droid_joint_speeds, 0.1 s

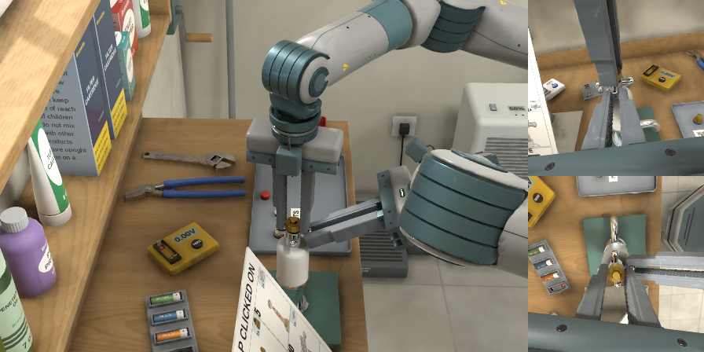R joints 107 1 -94 62 -74 94 -25, 676 62 1048, 0 0 -100, -100 6 0, 24. L joints 113 11 -120 127 42 -98 132, 645 56 1018, 89 16 -42, 18 -98 0, 10. Torso joints 641. Base. Camera 554 853 1775, 16 -76 -62, -98 -20 -1

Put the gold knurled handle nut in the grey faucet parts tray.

[-0.07, -0.01, 0.13, -0.01, -0.12, 0.09, -1.82, 1.00, 0.00, 0.00, 0.00, 0.00, 0.00, 0.00, 0.00, 1.00, 0.000, 0.000, 0.000, 0.00]
